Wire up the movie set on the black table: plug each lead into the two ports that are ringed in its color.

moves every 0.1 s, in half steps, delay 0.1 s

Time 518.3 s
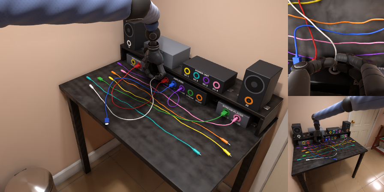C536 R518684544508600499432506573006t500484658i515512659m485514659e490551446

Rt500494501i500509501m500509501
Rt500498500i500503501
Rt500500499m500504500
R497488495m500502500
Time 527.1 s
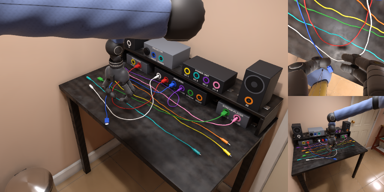C536 R472672477500600500595500469026t500475659i515524660m485524660e519543390

R457514441492466501500
R457514438490468500500
R459512445492472501500
R465510454492476501500
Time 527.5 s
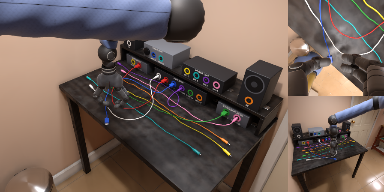C536 R463675464500600493600500500026t500475659i515524660m485524660e519545389

R475508467493482499500
R483504476496488499500
R493500487
R497498495
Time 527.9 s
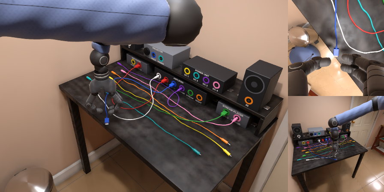C536 R458677458502599490599500511026t500475659i515524660m485524660e519547390

hold
hold
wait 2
R498510506501500496500e496512512
R497524513502500491500e489530524
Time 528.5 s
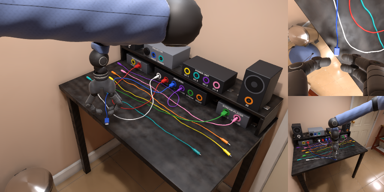C536 R458678458502599490599499512026t500475659i515524660m485524660e518548391

R495538519503500487500e484548530
R496546518503500487500e481552531
R497540510502500491500e485540522
R498530503501500496500e491524511
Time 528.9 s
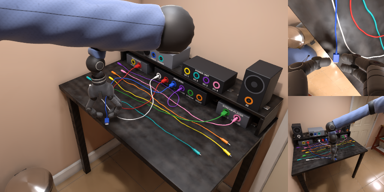C536 R458686461509599491599492512026t500475659i515524660m485524660e516556396

R498520499
R498514499
R497506498
hold
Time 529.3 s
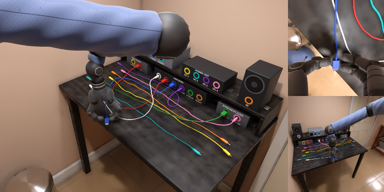C536 R458691462511599491599490511025t500476658i515524660m485524660e514559398

Rt500499501
hold
Rt500498502
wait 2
Rt500498502
R498498499
R497498500
Rt500498502
hold
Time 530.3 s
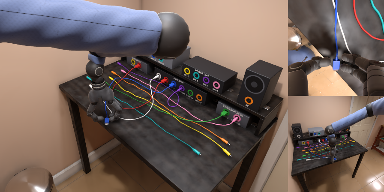C536 R458691462511599491599490511026t500476658i515524660m485524660e514559398

hold
Rt500497502
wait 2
Rt500504501i500494500m500495500
hold
Rt500504500m500495500
Rt500503500i500494500m500495500
Rt500498500i500494500m500500499
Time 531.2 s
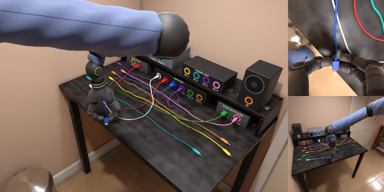C536 R458691462511599491599490511017t500479658i515518660m485519660e514560398

Ri500494500m500501500
Ri500494500
Ri500494500
Rt500500501i500498500
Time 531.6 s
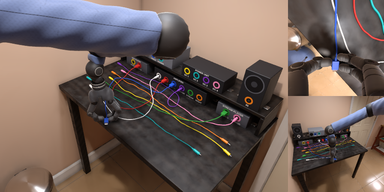C536 R458691462511599491599490511015t500478658i515511660m485519660e514560398

Rt500507498i500496497m500494498
Rt500513494i500492494m500489495
Rt500517491i500487492m500486493
R498494499m500486493
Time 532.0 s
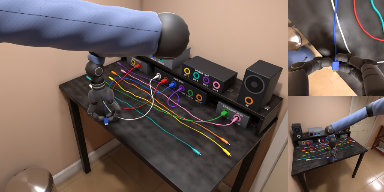C536 R458691462511599491599490511010t500480658i515509659m485518660e514560398

R498488499t500515492i500488493m500487494
R498478499t500512494i500491495m500490496
R498470499
R497468498
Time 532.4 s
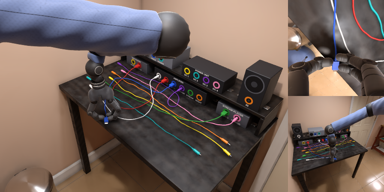C536 R458689462511599491599490512010t500481658i515509660m485517660e515558398

R500472497i500490495m500489495
R500480497
hold
hold
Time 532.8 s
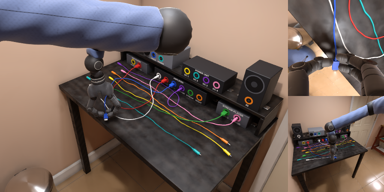C536 R458684462511599491599490512010t500481658i515509660m485517660e515556397

hold
hold
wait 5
R498476503499506502500
R499456507499514504500
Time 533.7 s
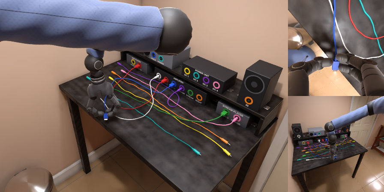C536 R458684462511599491599490511010t500481658i515509660m485517660e515556397

R500446516501522506500
R501444521501530506500
R502444527500536503500
R503448528500538503500
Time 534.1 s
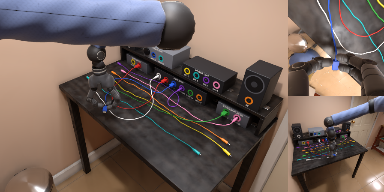C536 R458672467505599489599494492010t500481658i515509660m485517660e517551396

R500454528500536503500t500514493i500489494m500488495
R502456527499536502500t500516492i500487493m500487494
R502460527500538500500t500517491i500486492m500485493
R505464527502538501500t500517490
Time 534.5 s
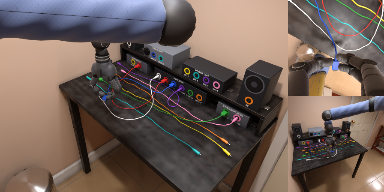C536 R459663473500599489593496464009t500481659i515509660m485517660e516549397

R504470524502538501500
R505472522500538500500e501486506
R504476521500536500500
R505480522500536500500
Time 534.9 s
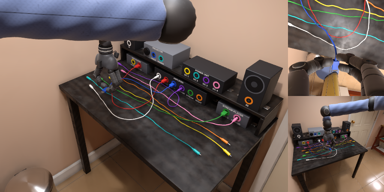C536 R461657479497599489579496439009t500481659i515509660m485517660e517547398

R505484519500538500500
R505482519501538498500
R505482519503536500500
R504482521502536501500
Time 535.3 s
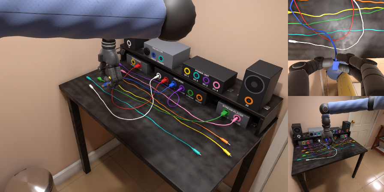C536 R462654484494599491558496419009t500481659i515509660m485517660e517546399

R505482522500538500500
R507482521500538500500
R505482519501538498500
R505482519501536498500
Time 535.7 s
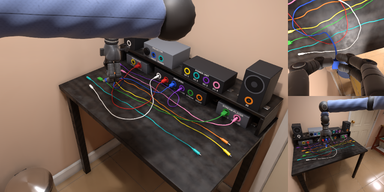C536 R464650489491599493533496406009t500481659i515509660m485516660e516546399

R505482519500536500500
R507482521500538500500
R505482519501538498500
R505482519503538500500e500490503
